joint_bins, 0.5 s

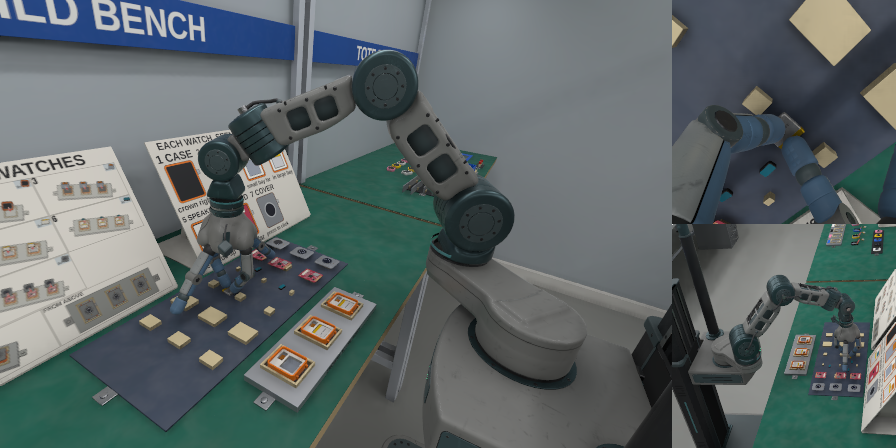R joints 39 -63 36 90 0 54 28, 589 75 825, 0 0 -100, 100 -8 0, 5, tips 0 -12 157, 121 0 141, 0 11 158, -121 0 141. Torso joints 525. Base. Camera 161 519 1253, 38 -82 -42, -88 -46 9

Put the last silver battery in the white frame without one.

130 111 99 149 128 136 141 0 128 128 128 123 128 131 128 128 128 130 128 129 128 128 128 128
